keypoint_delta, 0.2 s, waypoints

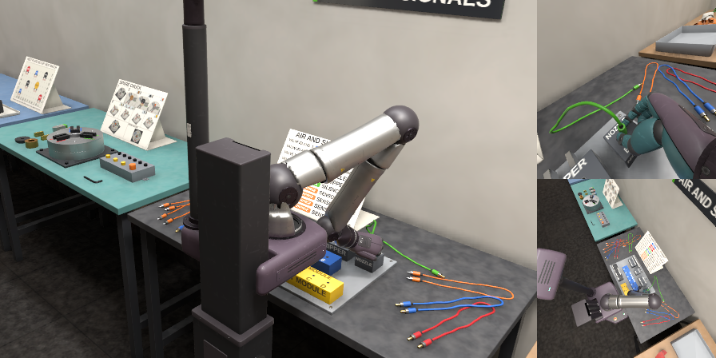R 336 846 1417, 20 69 69, 96 0 -28, 5, tips 15 32 124, 16 60 126, 7 45 63, -10 43 55, -22 42 50. Base. Camera 1726, 1 40 92, 100 -2 0

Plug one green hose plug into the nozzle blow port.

R501500501490501501506502496t500492500i499508499m500498503r500498504l500498503 B500500500
